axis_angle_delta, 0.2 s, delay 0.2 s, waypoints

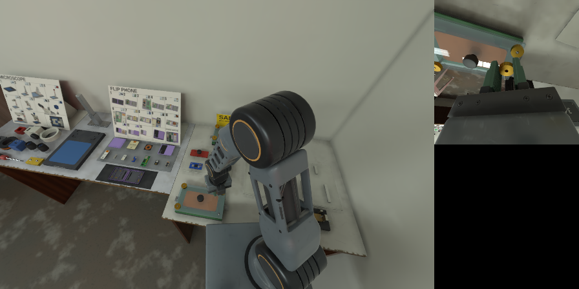R 329 149 903, -1 0 -100, 26 -97 0, 24. Base. Camera 21 164 1583, 63 -2 -77, -4 -100 0

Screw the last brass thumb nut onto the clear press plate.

position: -0.2 0.1 0.1; rotation: -0.01 -1.00 -0.06 0.3; gripper: 1.6
base: -7.5 0.0 0.0
